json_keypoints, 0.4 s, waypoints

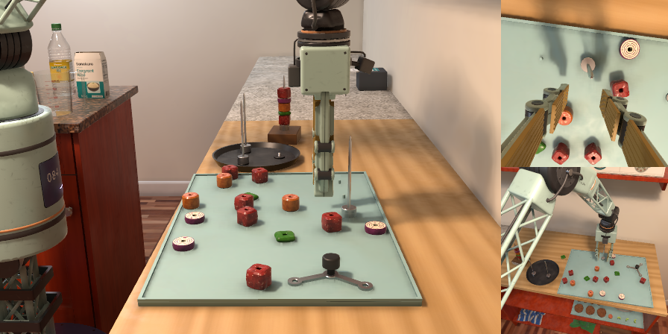R 805 -382 963, 0 0 -100, 0 -100 0, 55. Base. Camera 744 -1412 1308, -7 95 -30, 100 6 -3
{"arm": {"points": [804.8, -382.3, 1082.8, 804.7, -344.6, 962.9, 804.6, -419.4, 962.7]}, "base": [0.0, 0.0, 0.000]}

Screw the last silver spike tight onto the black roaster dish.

{"arm": {"points": [839.2, -382.1, 1078.6, 839.1, -349.3, 958.6, 839.0, -415.1, 958.7]}}
